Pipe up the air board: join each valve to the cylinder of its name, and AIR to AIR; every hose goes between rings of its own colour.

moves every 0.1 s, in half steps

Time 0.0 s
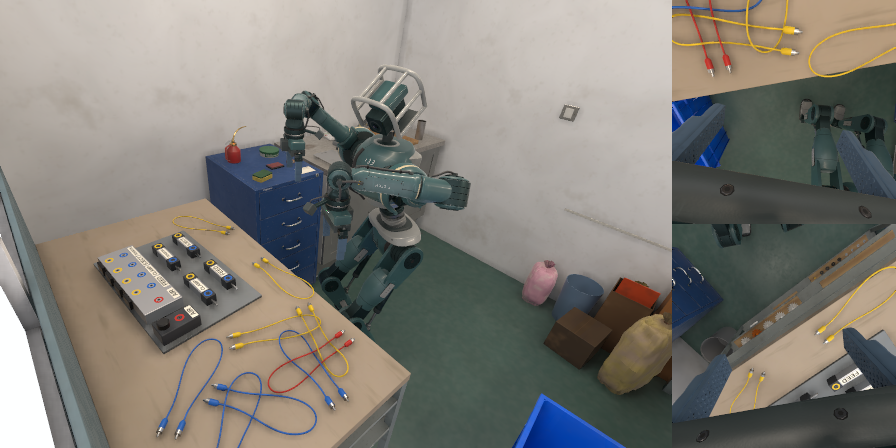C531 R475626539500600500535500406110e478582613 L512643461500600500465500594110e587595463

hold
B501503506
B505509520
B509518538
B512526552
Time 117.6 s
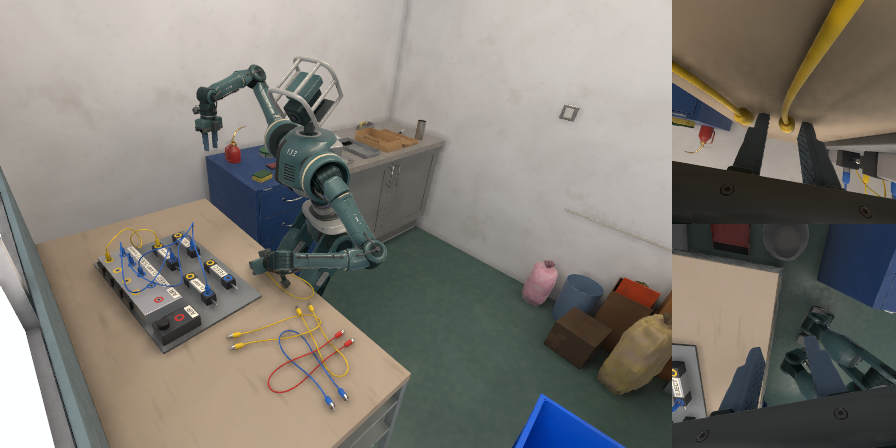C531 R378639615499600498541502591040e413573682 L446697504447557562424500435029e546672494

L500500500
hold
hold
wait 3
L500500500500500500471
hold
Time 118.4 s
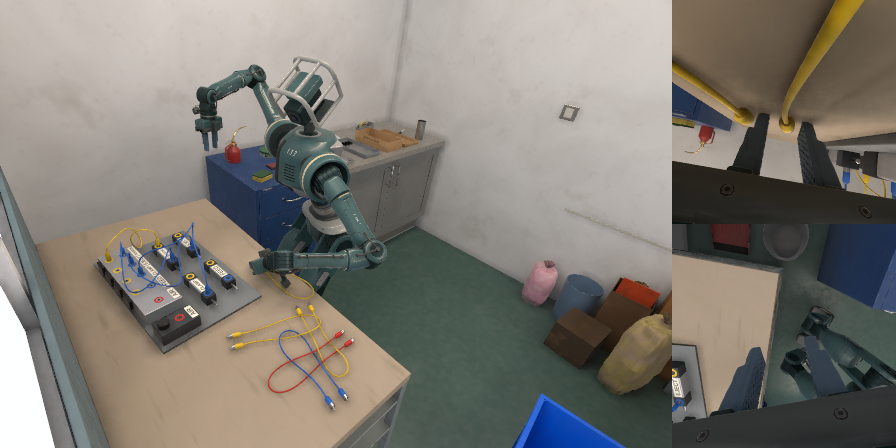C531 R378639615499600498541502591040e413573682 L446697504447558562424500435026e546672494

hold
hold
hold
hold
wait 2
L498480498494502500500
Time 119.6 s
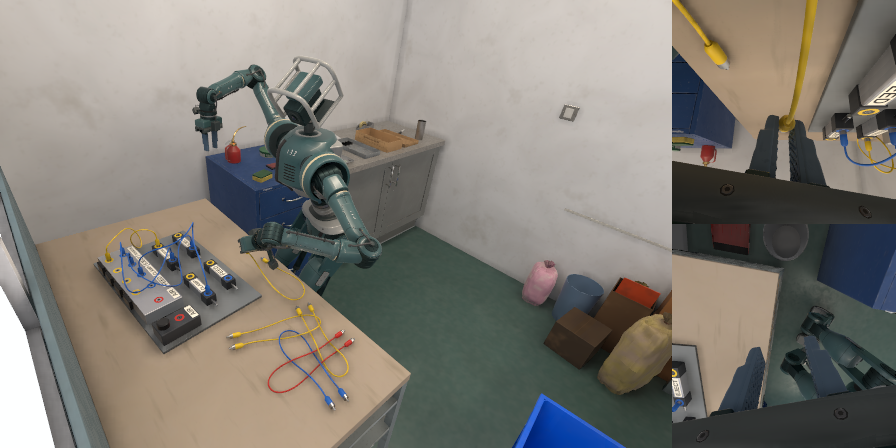C531 R378639615499600498541502591040e413573682 L437680501448568552420483443012e539662482

L453454483478508504500e458428447
L453456481478506504500e453452459
L451462482476508504500e436502475
L449468482474510504500e419538486
L445472482474510504500e405550493
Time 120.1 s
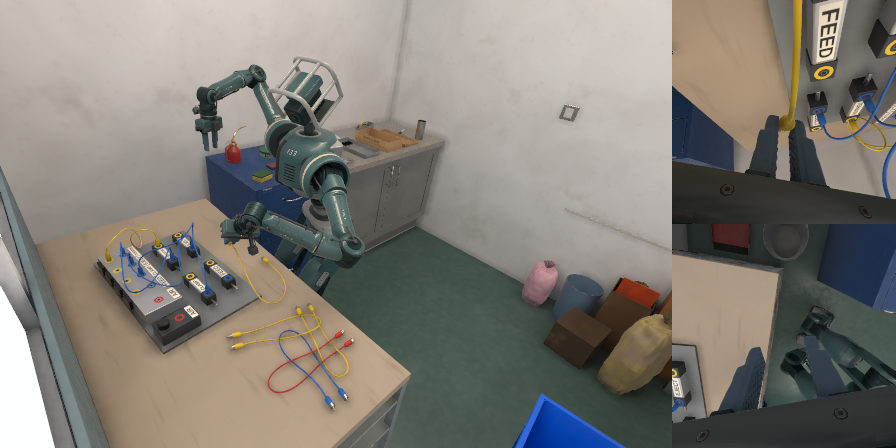C531 R378639615499600498541502591040e413574682 L424670497450577540416469455012e524655473

L438474480472512504500e401534493
L418478474460516503500e381514493
L395484466448522502500
L381492461442526498500
L375498457440528496500
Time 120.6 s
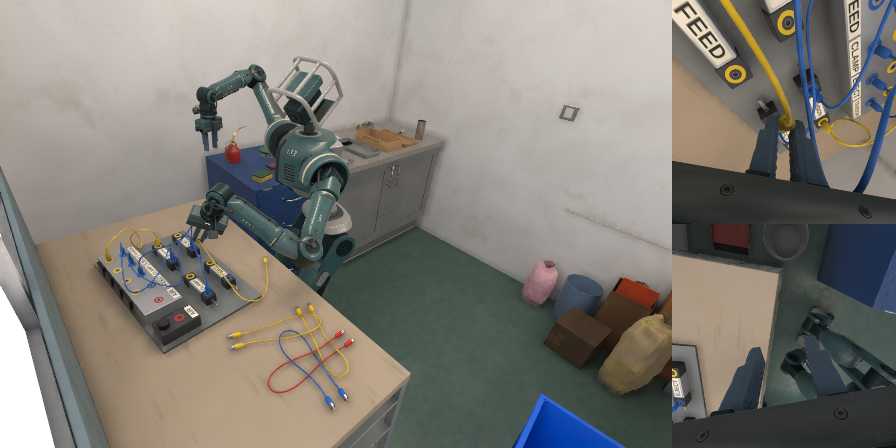C531 R378639615499600499541502591040e413573682 L400666489454588515411456486012e492659472

L374500455439530494500
L374502455439532492500
L374504455439532488500
L374506455441532486500
L379512457445530484500
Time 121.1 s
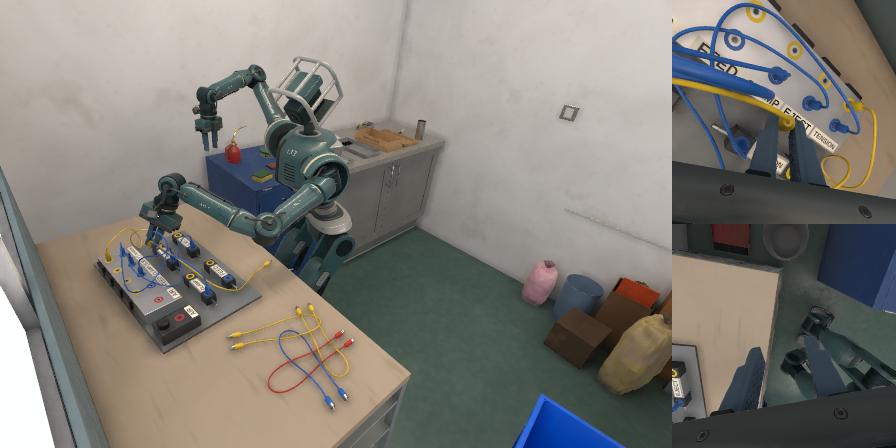C531 R378639615499600499541502591040e413573682 L367666479462590479410470532012e460647482

L385520458447528484500
L401532463451526484500
L417546468457524483500
L446552478469518486500
L473550488481510491500
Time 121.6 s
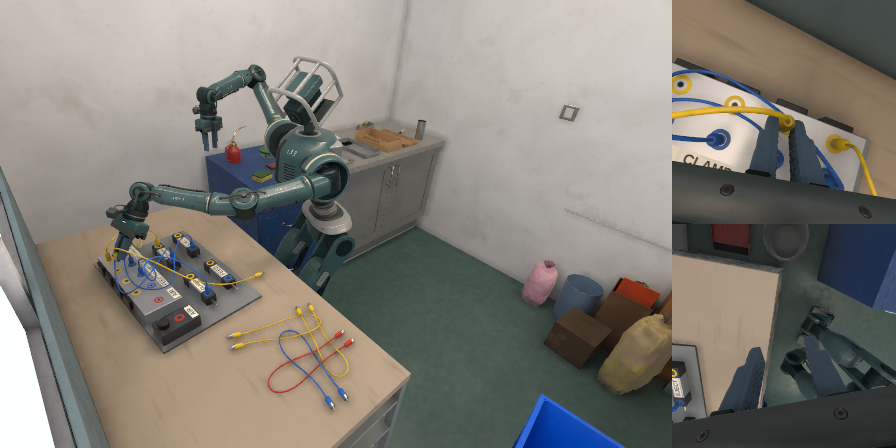C531 R378639615499600498541502591040e413573682 L346675471468583454416498554012e439638502

L494538494492506497500
hold
hold
hold
hold
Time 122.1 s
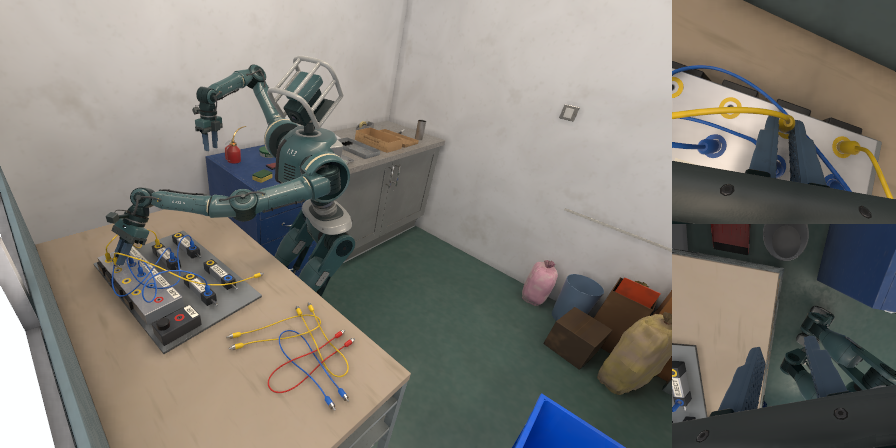C531 R378639615499600498541502591040e413573682 L345679471468582452417500556012e438640504

L500502500
L500502500
L500502500
L500502500
hold
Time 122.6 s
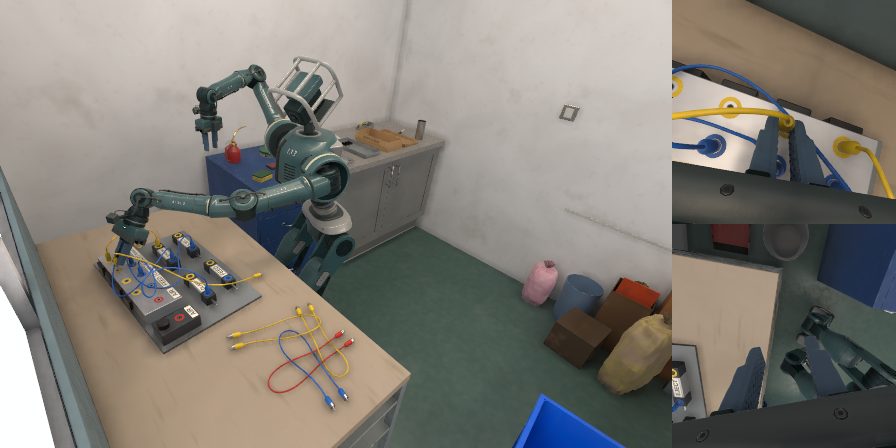C531 R378639615499600498541502591040e413573682 L346679471468582453417500556012e438640504

hold
hold
hold
hold
hold
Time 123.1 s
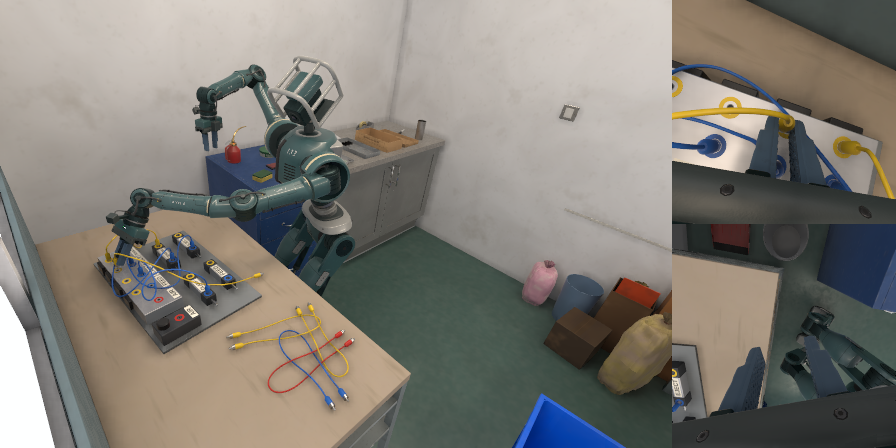C531 R378639615499600498541502591040e413573682 L346679471468582453417500556012e438640504

L492506503
L486512503498500500500
L488516505
L496516502
L500518500
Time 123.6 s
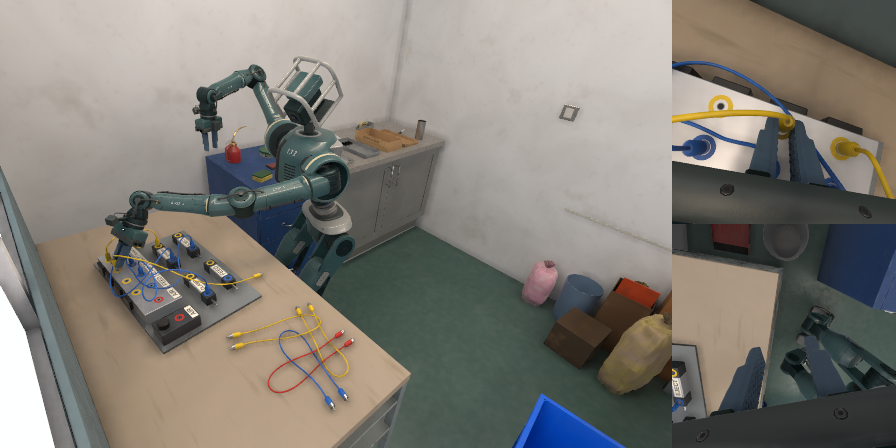C531 R378639615499600498541502591040e413573682 L344682472468582452417500556012e436640508

L500520500
L500530498
L500540498
L500550498
L500560498
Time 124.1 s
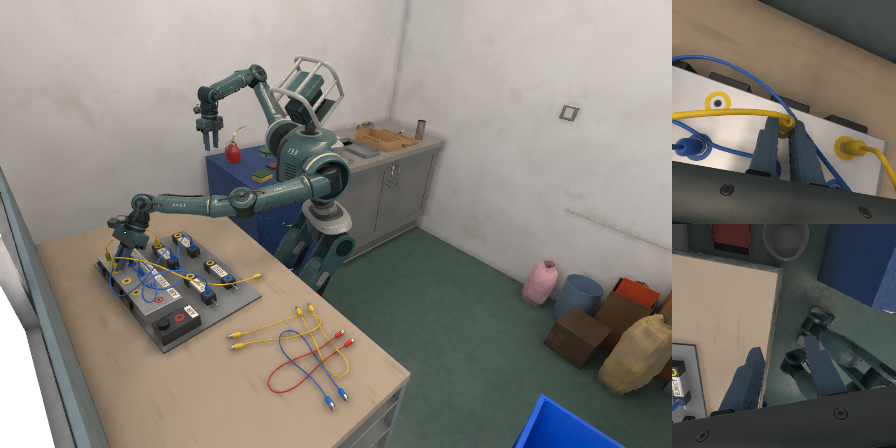C531 R379639615499600498541502591040e413573682 L344685472467581451417500556012e436642509

L500554498
hold
hold
L500544498
L500532498
L500520498
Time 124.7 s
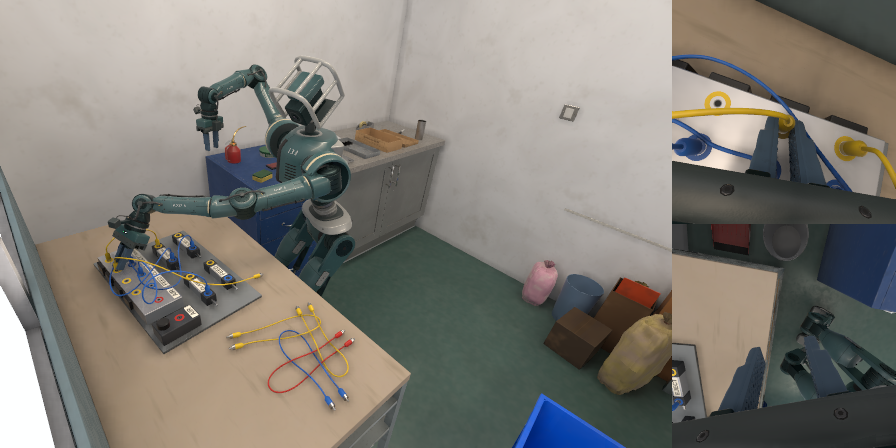C531 R379639615499600498541502591040e413573682 L344685472467580451417500556012e436642508

L500510498
L498502498
L498496500
L498494500
hold
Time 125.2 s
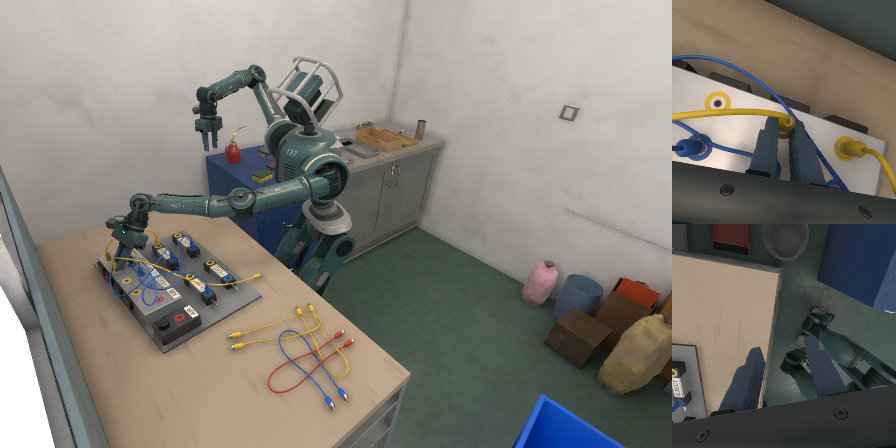C531 R378639615499600498541502591040e413573682 L344685472468582452417501556012e436641508

hold
L500500500500500500500
hold
hold
hold
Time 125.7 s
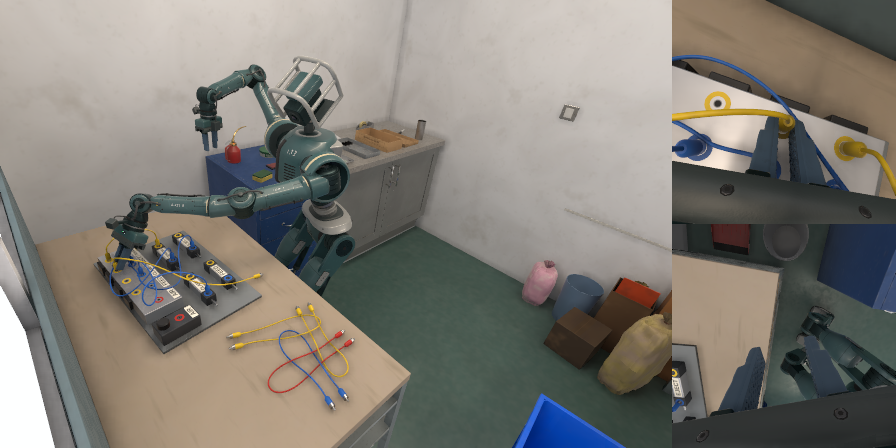C531 R378639615499600498541502591040e413573682 L344684472468582453417500556012e436641509

L500500500500500500512
hold
hold
hold
hold
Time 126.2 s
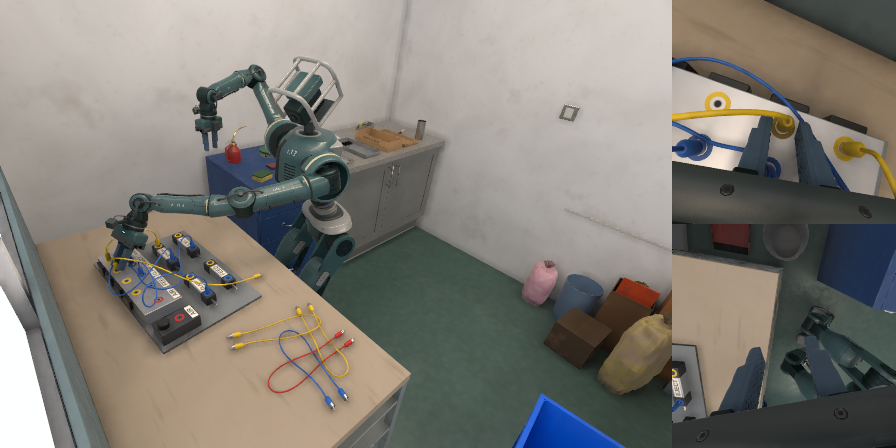C531 R378639615499600498541502591040e413573682 L344684472468582453417500556024e435641509

L502498500498500500500
L502494502
L504482506500498500500
L507470514504498500500
L509454519506500500500
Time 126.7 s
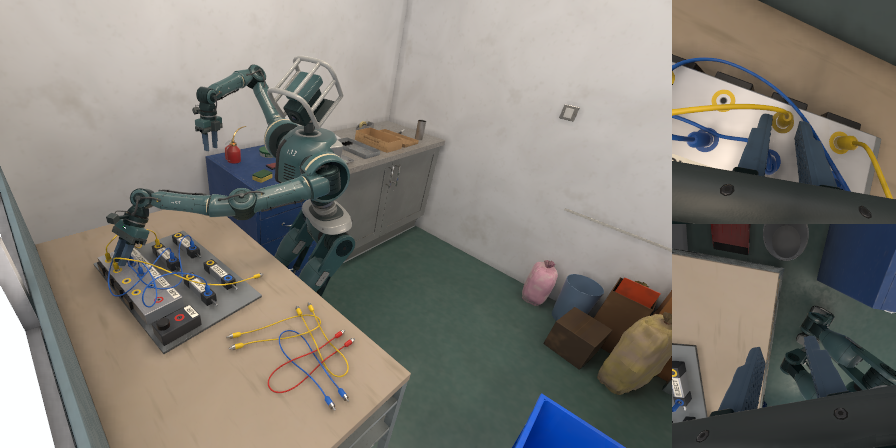C531 R378639615499600498541502591040e413573682 L345680474469583453417500555024e437641507

L514448523508500497500
L528448522510498495500
L544456521516496495516
L573468513525496490500
L601478509535494487500
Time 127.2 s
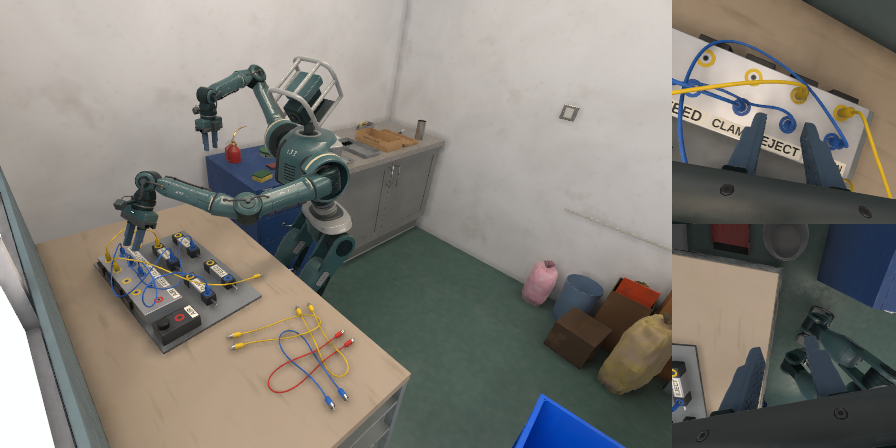C531 R378639615499600498541502591040e413573682 L357668478474590465416497554039e442639497

L621486505541492485500e571520427
L631490507543492483500e577520430
L633494506545492481500e583510434
L635500506545492481500e591496433
L635500506545492481500e602480434
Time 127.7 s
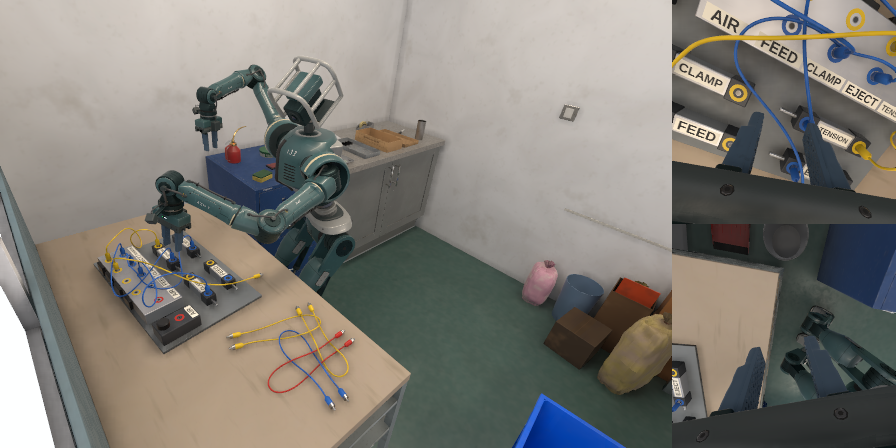C531 R378639615499600498541502591040e413573682 L391666479490599499412492546040e463642479

L637500508545492481500e608468440
L637498508545490479500e613460450
L635498508545490479500e614460462
L631510507543490479500e608474474
L629526507543492479500e601494485
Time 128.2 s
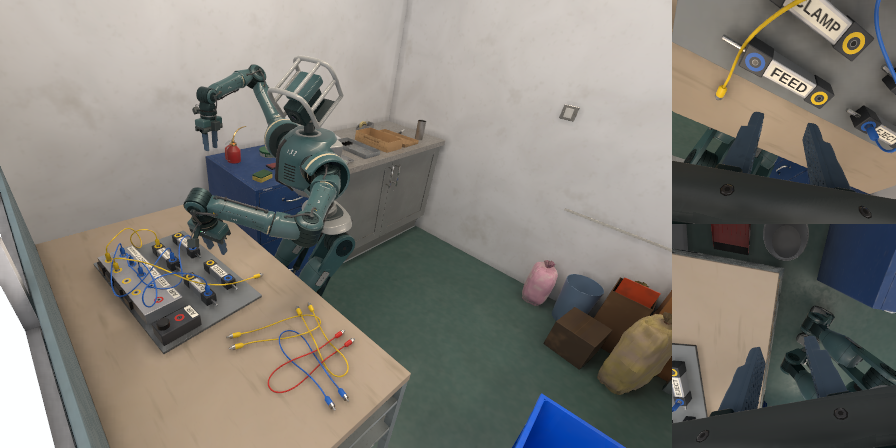C531 R378639615499600498541502591040e413573682 L425668481507593535407494537040e492634467

L619550505539494479500
L607570504535494481500
L589580508529494482500
L569580509523496484500
L543566513515498491500
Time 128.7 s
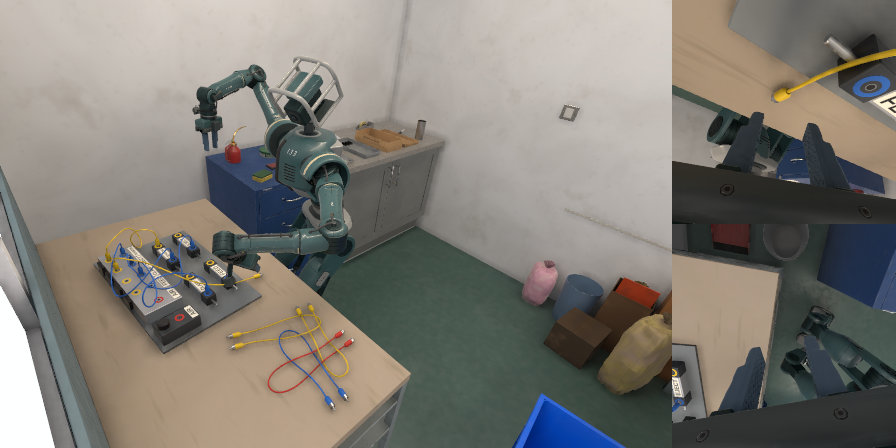C531 R378639615499600498541502591040e413573682 L448686482519579558405499532040e511639467

L523548512510498493500
L509526509
L502510504502500498500
hold
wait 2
L498500500
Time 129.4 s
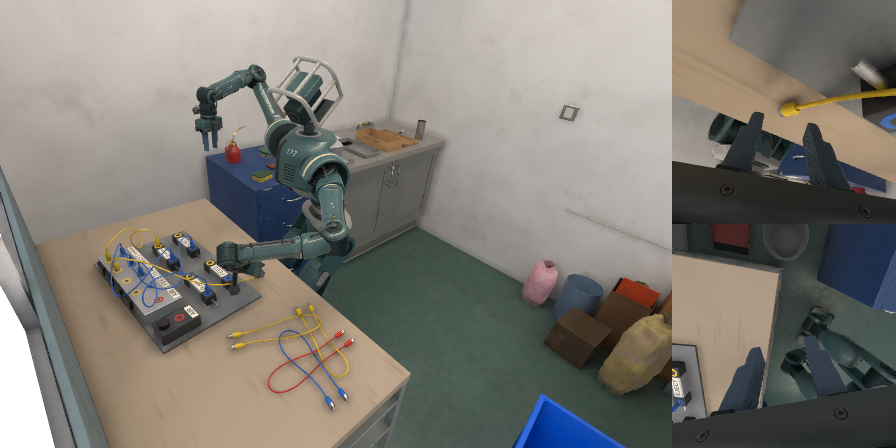C531 R378639615499600498541502591040e413573682 L450690484520577561405500531040e512641467

L498498500
L498498500
hold
hold
L501510514500506502494
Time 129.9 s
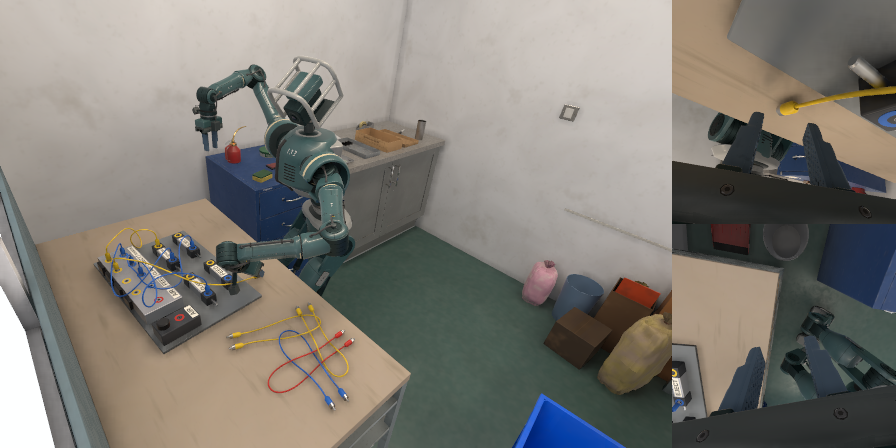C531 R378639615499600498541502591040e413573682 L450690484520577561405500531040e512641467

L504520528500512502500
L504528528502512500500
L503530518502508500500
L503528508
L502522502
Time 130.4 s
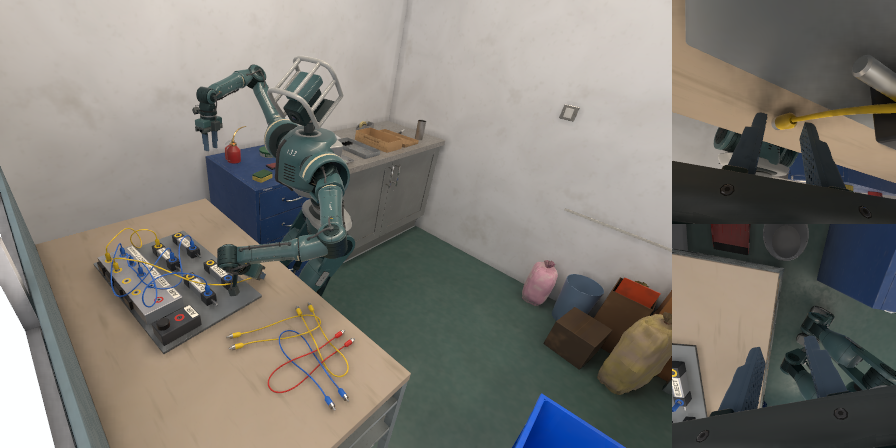C531 R378639615499600498541502591040e413573682 L451697489524576560408499538034e511643467

L500516500
L500512500
L500508500498500500466
hold
L500508500500500500500
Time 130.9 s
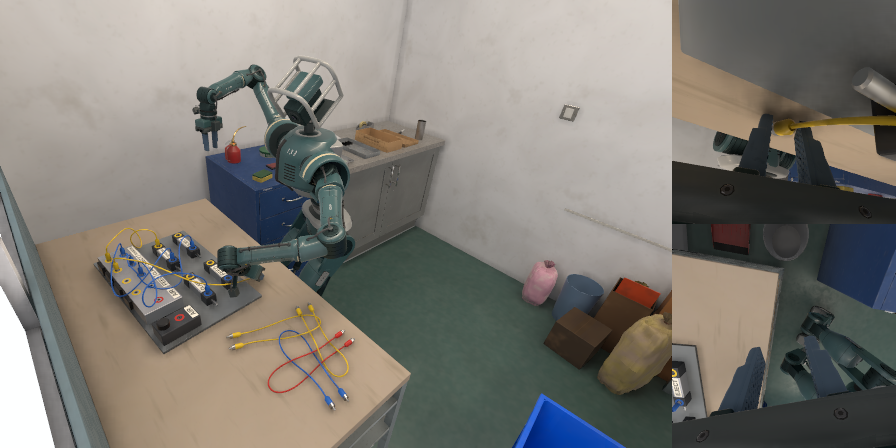C531 R378639615499600498541502591040e413573682 L450698489524577559408499538018e511643467

hold
hold
hold
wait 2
L498486500496500502500
L494462502492500505500
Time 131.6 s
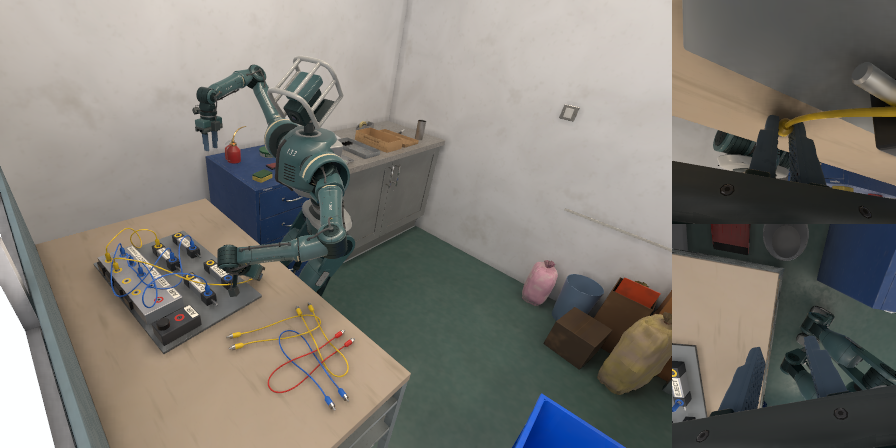C531 R378639615499600498541502591040e413573682 L450696489524578558408499538012e511643467

L476428508485502511500
L459408517479502514500
L436402527473502516500
L418410536469504518500e441476494
L403426545464504523500e420476498
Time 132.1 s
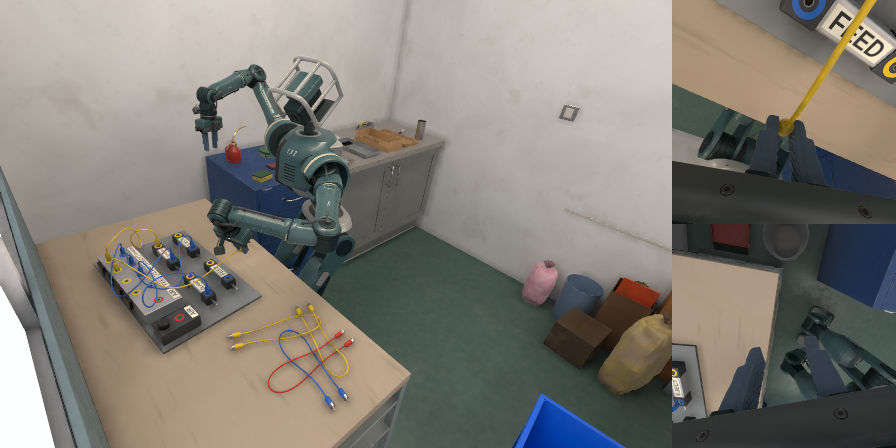C531 R378639615499600499541502591040e413573682 L436674495513591538409495541012e505638466

L393442550460504523500e402476503
L386462552456506525500e389480512
L382474553454506525500e381480523
L380486555452506526500e382478533
L380496555450506526500e379476545
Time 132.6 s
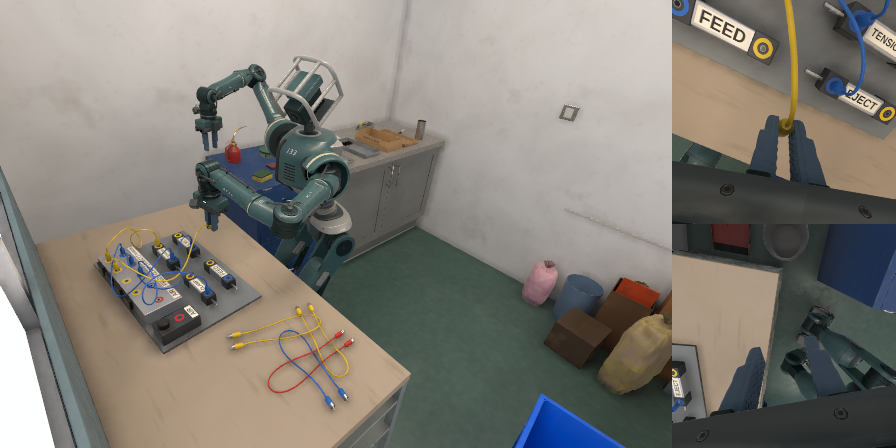C531 R378639615499600499541502591040e413573682 L407666509492600499413493548012e477632471

L380502555450506526500e380476559
L378504555450506526500
L380510555450506524500
L384520553450506524500
L399534543453504521500
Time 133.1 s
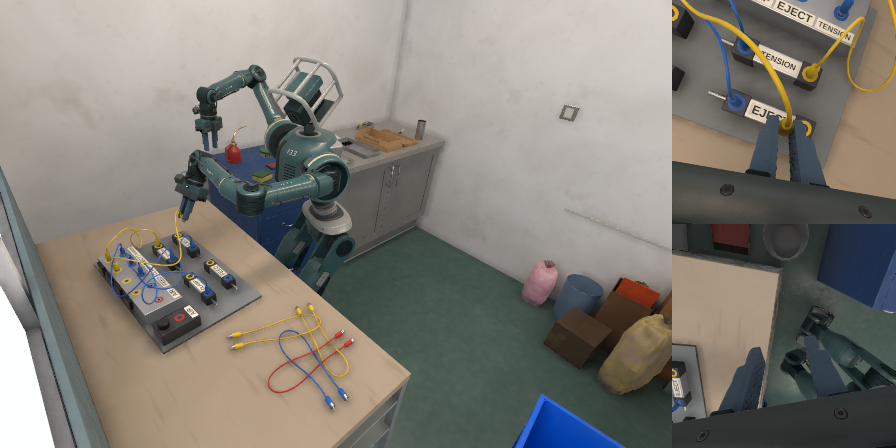C531 R378639615499600498541502591040e413574682 L376668524470585458416497554012e447627490

L420548534461504517500
L455552517475504510500e463516549
L484546505486502505500
L500528496
L502514498
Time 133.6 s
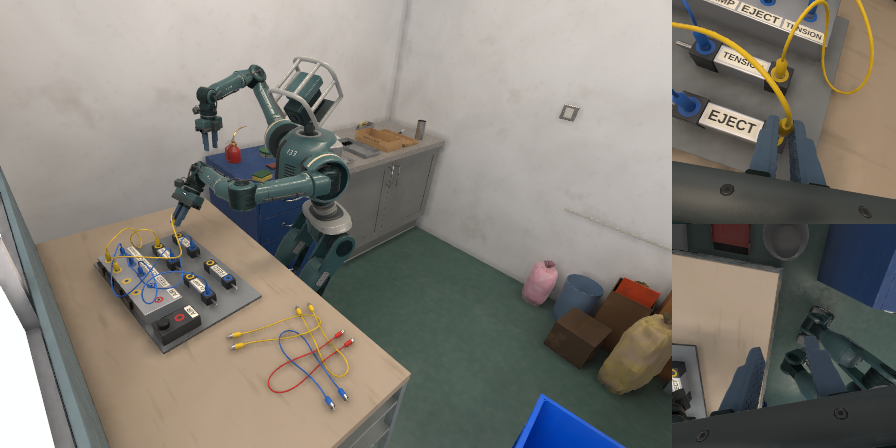C531 R378639615499600498541502591040e413574682 L368678528463575445417499556012e439630502

hold
hold
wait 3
L502502498
hold
hold
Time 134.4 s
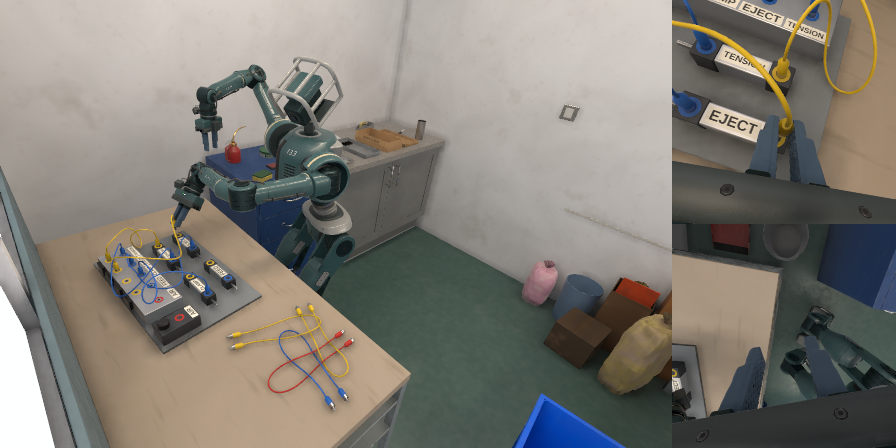C531 R378639615499600498541502591040e413574682 L368678528463575445417500556012e439631501

hold
L502508502
L504518502
L506524502
L504522500
L502518500
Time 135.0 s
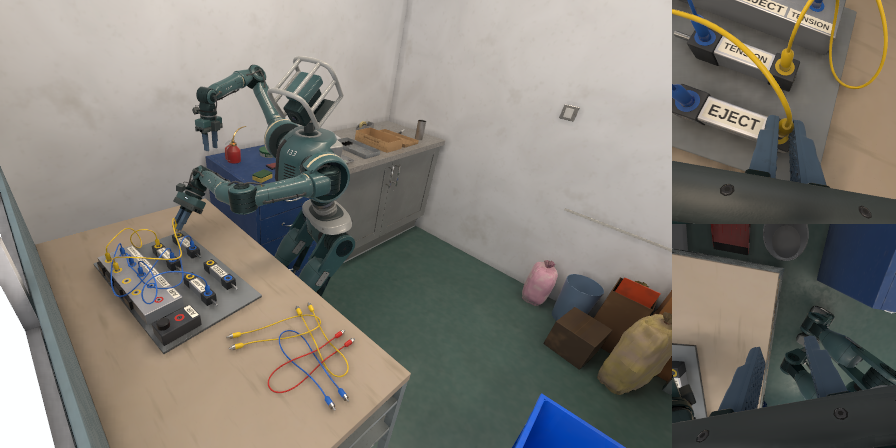C531 R378639615499600498541502591040e413574682 L369682528463575446417500556012e439633501

L500516500
L500514500
L500512500
hold
L500510500
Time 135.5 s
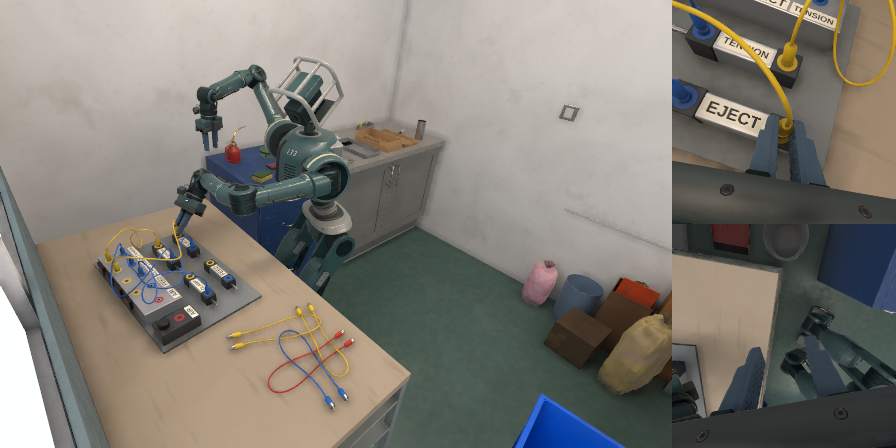C531 R379639615499600498541502591040e413573682 L369684528463575445417500555012e439634502

hold
hold
L498520500
L500532500
L500540500
L500548500
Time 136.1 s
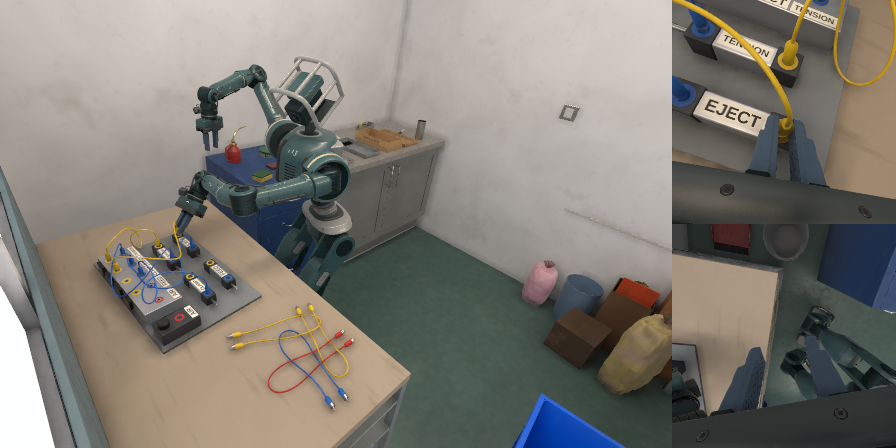C531 R379639615499600498541502591040e413573682 L369686528462573444417499555012e439636502

L498546500504502496500
hold
hold
hold
L500528500e500502500
L498514500
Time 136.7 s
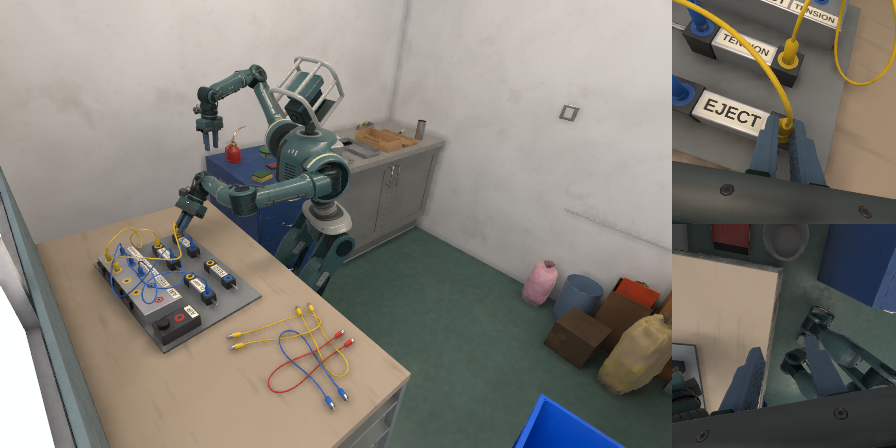C531 R379639615499600498541502591040e413573682 L369686528462573444417499555012e439636502

L498504500
L498496500
hold
hold
L500494502
hold
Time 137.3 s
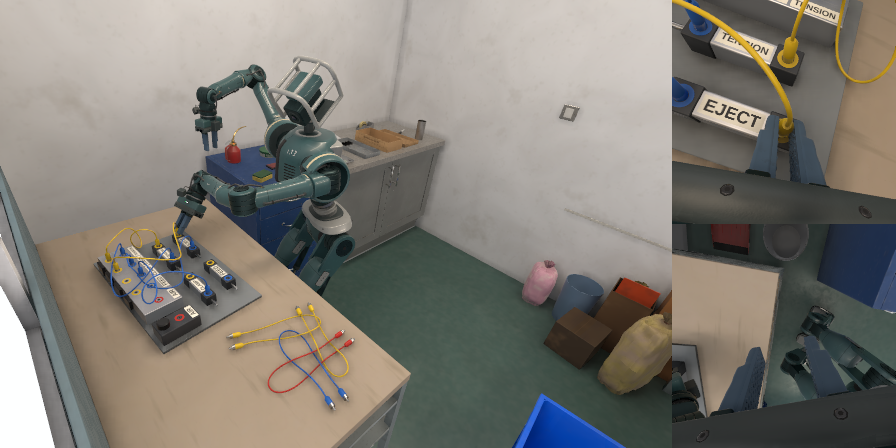C531 R378639615499600498541502591040e413573682 L369686528463575445417500556012e439635501

L500500500500500500500
hold
hold
hold
L500500500500500500512
hold
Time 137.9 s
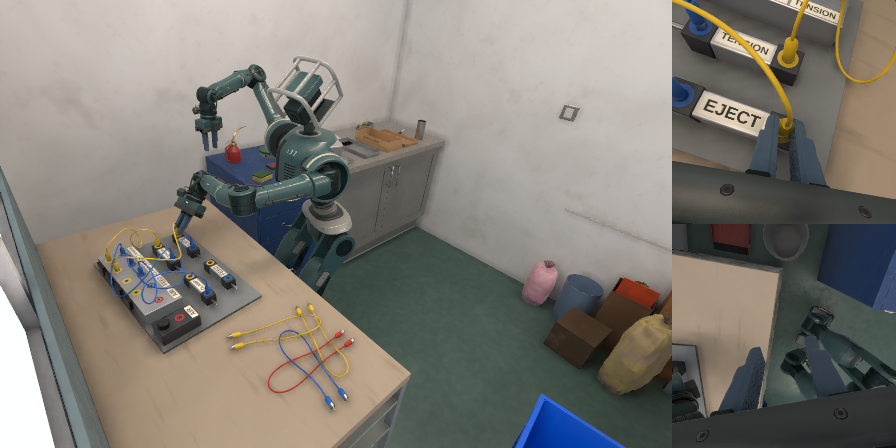C531 R378639615499600498541502591040e413573682 L369686528464576446417500556015e439635501

hold
hold
hold
L500498502
L500492504
L505480510
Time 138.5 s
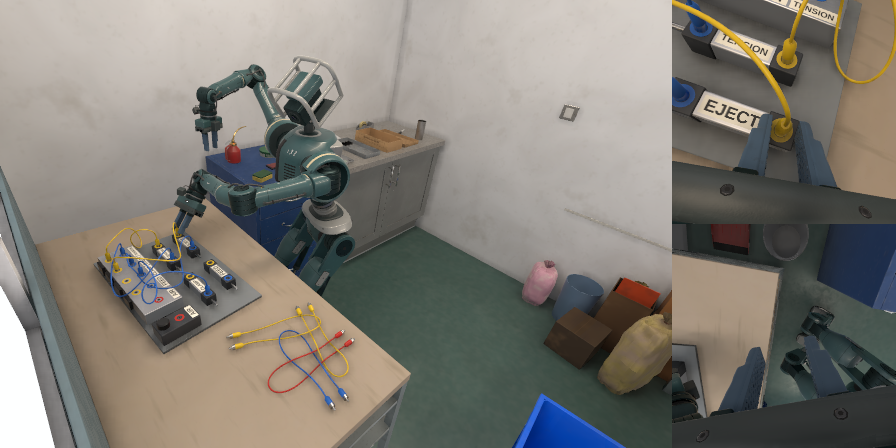C531 R378639615499600498541502591040e413573682 L369685528464576446417500556024e439634502

L509468515
L514456521
L516446525
L514438523
L509434519500500500516e498454504
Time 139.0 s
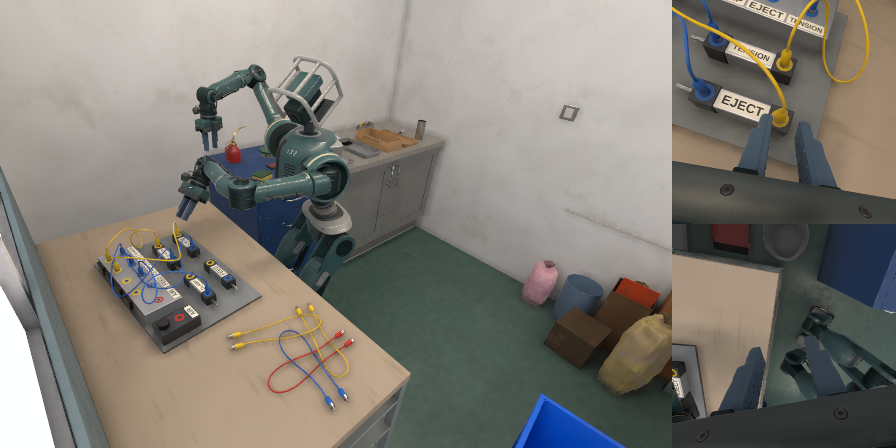C531 R378639615499600498541502591040e413573682 L373672533463575446417500556024e438629502

L505440510e498450506
L502450504e502450504
L500472500e502468504
L500486500e500488502
hold
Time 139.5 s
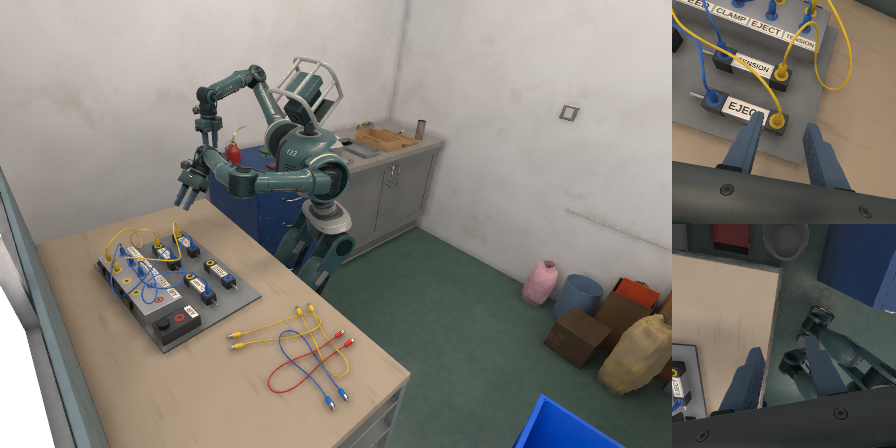C531 R378639615499600498541502591040e413574682 L374663534463575445417500556040e438620503

hold
hold
B499504504
B498511511
B496519521
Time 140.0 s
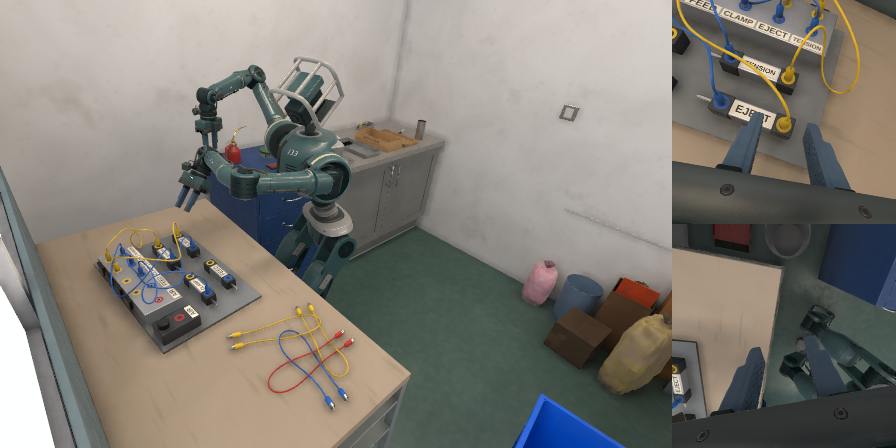C531 R380639611499600498539502592040e413573680 L377663530465575445416501554040e441620501

B494526528
B493530532
B493530531
B494526527
B495519520
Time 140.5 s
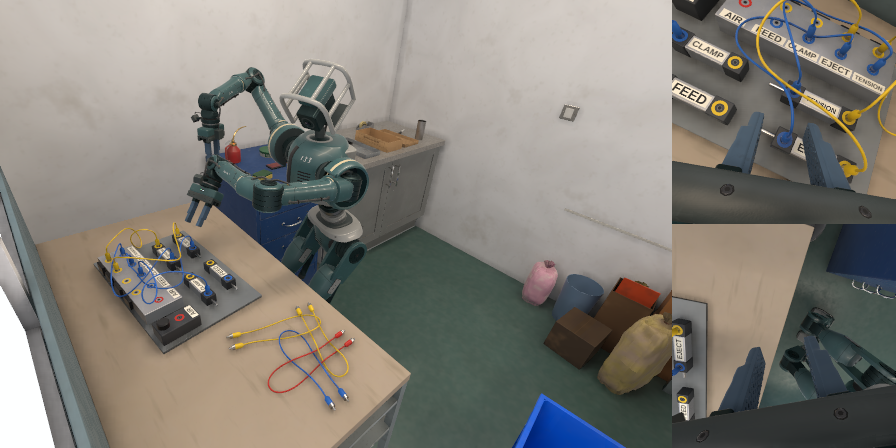C531 R389639588499600499529502596040e414573661 L395663508470575441411500545040e461620486

B498510511
B499505506
B500508509
B499517518
B498525526
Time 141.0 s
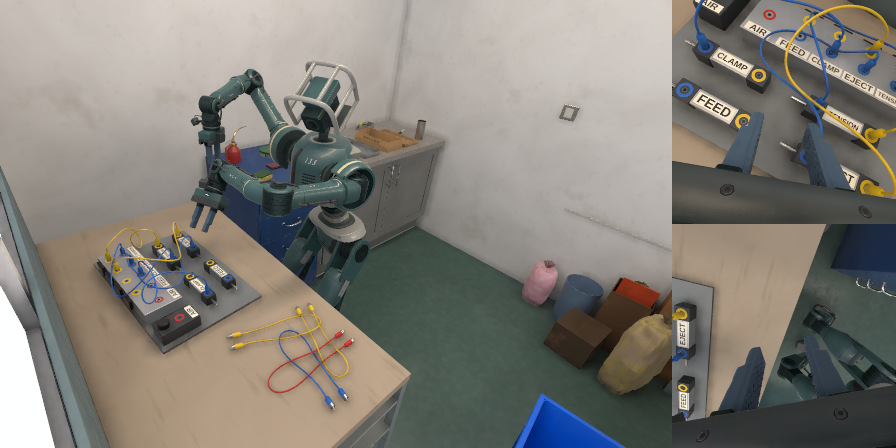C531 R393639579499600498525502597040e415573653 L402663499473575440409501541040e469620480

B497530530
B497530531
B497528528
B498522522
B499513513
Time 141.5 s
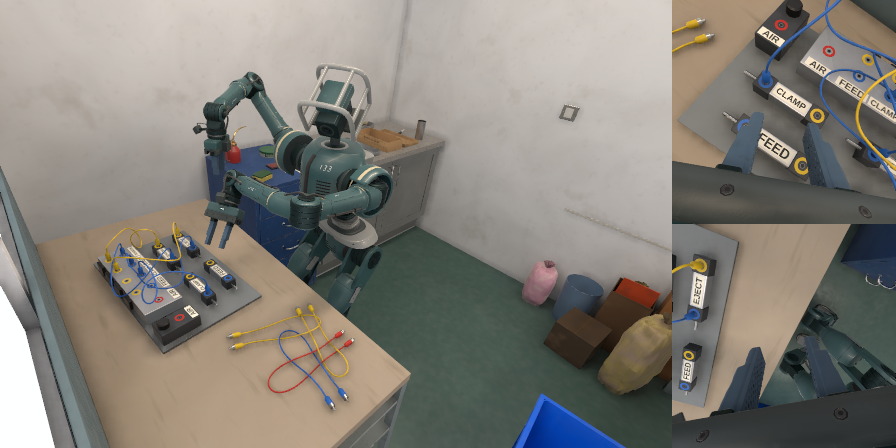C531 R404639558499600498515502599040e419573633 L421663479479575438405500532040e490620467

hold
hold
hold
hold
hold
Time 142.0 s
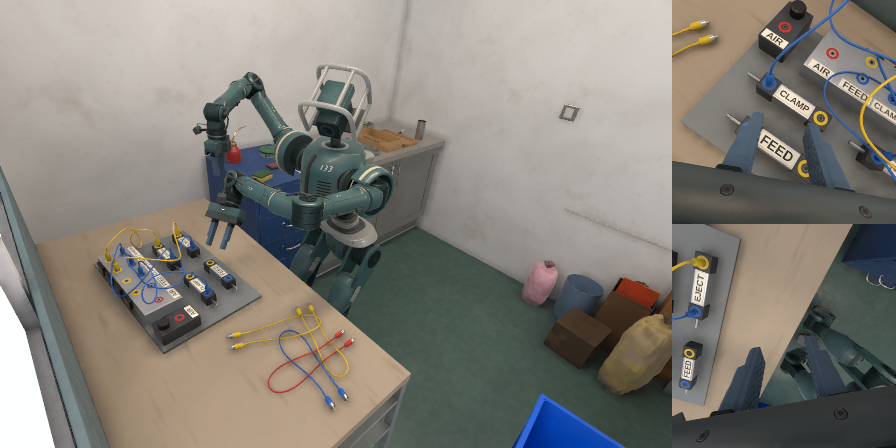C531 R404639558499600498515502599040e419573632 L421663479479575438405500532040e492620466

hold
hold
L509500491499508486500e502488500
L521500480496518472500e510468497
L545502455497524460500e533464480
L569504431497528452500e555474462
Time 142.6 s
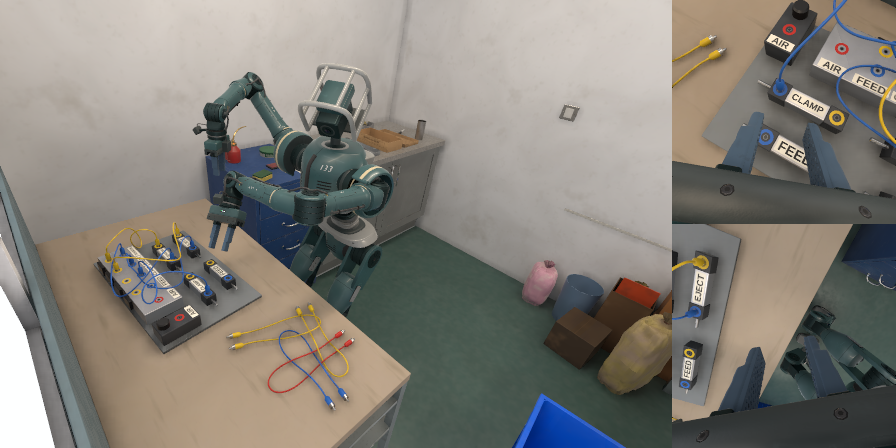C531 R404639558499600498515502599040e419573632 L425664474486577438411517541040e494616465

L586504412498530446500e567482455
L591504405500534444500e571486457
L593502405502534444500e579486458
L593504405504534444500e578488464
L593510405504534444500e572492471
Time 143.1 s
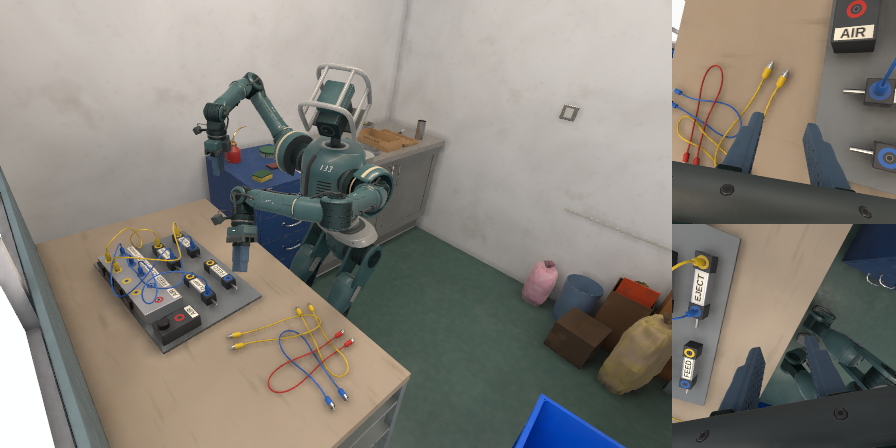C531 R404639558499600498515502599040e419573632 L448664450506578438444554563040e513612453

L591518407506534443500e568498475
L590528409508534445500e563504479
L590534409512532445500e555506484
L588538411512532445500
L588536409514532447500
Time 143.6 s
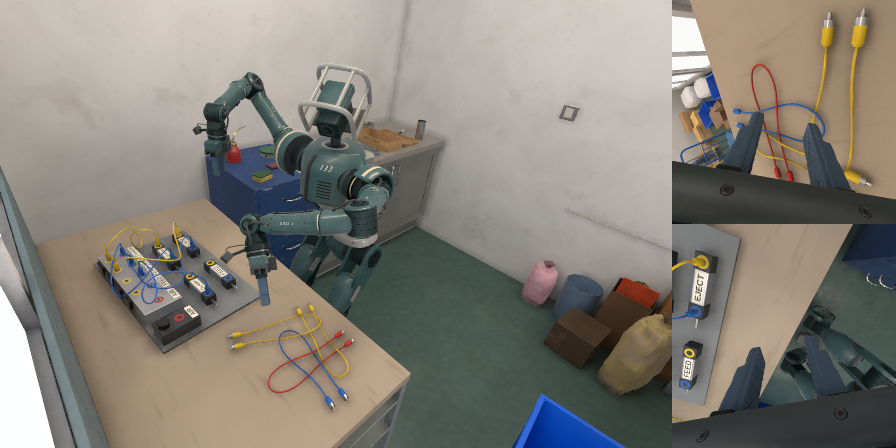C531 R404639558499600498515502599040e419573632 L471672426526575439495564577040e529613448

L590534411516530447500
L592532409518530447500
L590530409520530446500
L590526409522530446500
L590522409524530446500
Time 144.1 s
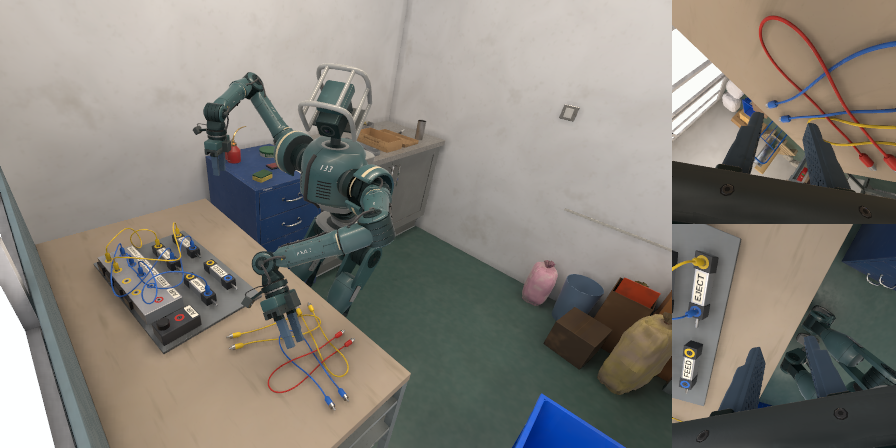C531 R404639558499600498515502599040e419573632 L494680402544568441543541580040e539617446

L588522409524528448500
L580526418525524452500e514538495
L569528433523520458500e510542495
L549532456516516469500e506544496
L524530476509510481500
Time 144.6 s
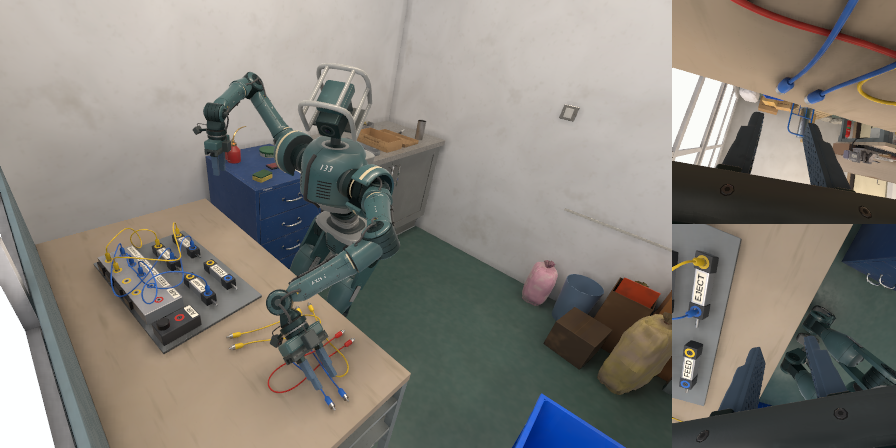C531 R404639558499600498515502599040e419573632 L512687382558559444568504574040e542625445

L507520491
L500506498502502498500
hold
hold
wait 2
L498498500
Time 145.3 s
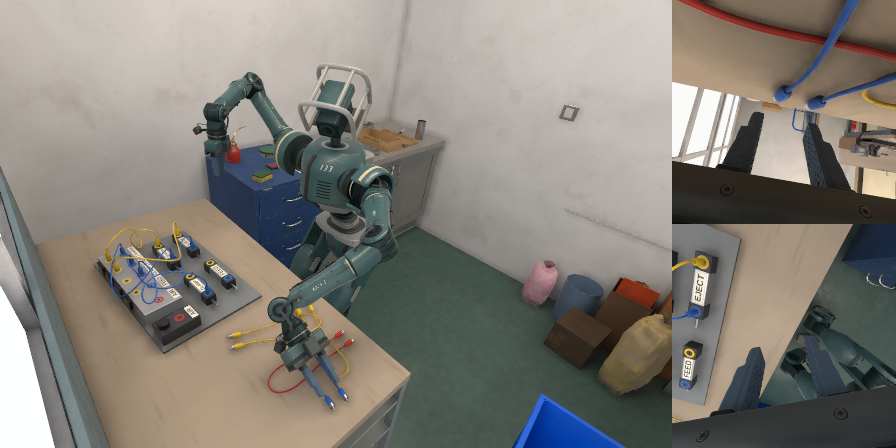C531 R404639558499600498515502599040e419573632 L513690381559558444569500572040e541627445

hold
hold
hold
L503512490498500500490
L509526481
L509534483
